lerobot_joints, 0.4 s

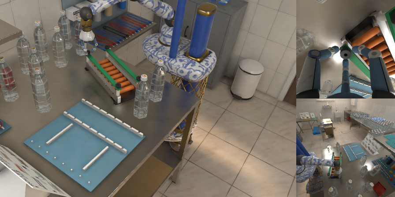R joints -50 50 24 61 -20 72 -108, 336 526 136, 0 0 -100, -100 -1 0, 39, tips 0 -28 146, 24 14 146, -24 14 147. Torso joints 583. Base. Camera -821 1691 1200, 38 -65 -66, -82 -57 9
{"j1.pos": -50.2, "j2.pos": 50.3, "j3.pos": 24.5, "j4.pos": 60.9, "j5.pos": -19.7, "j6.pos": 72.3, "j7.pos": -107.8, "grip.pos": 27, "thumb_x.pos": 0.0, "thumb_y.pos": -27.6, "thumb_z.pos": 146.3, "index_x.pos": 23.7, "index_y.pos": 13.7, "index_z.pos": 146.4, "middle_x.pos": -23.6, "middle_y.pos": 13.7, "middle_z.pos": 146.5, "t1.pos": 583.1, "forward.pos": 0.0, "left.pos": 0.0, "turn_left.pos": 0.0}

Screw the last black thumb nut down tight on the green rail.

{"j1.pos": -49.8, "j2.pos": 50.4, "j3.pos": 25.3, "j4.pos": 60.8, "j5.pos": -20.3, "j6.pos": 72.5, "j7.pos": -111.5, "grip.pos": 21, "thumb_x.pos": 0.0, "thumb_y.pos": -23.6, "thumb_z.pos": 146.3, "index_x.pos": 19.7, "index_y.pos": 11.7, "index_z.pos": 146.4, "middle_x.pos": -19.6, "middle_y.pos": 11.7, "middle_z.pos": 146.5, "t1.pos": 583.1, "forward.pos": 0.0, "left.pos": 0.0, "turn_left.pos": 0.0}
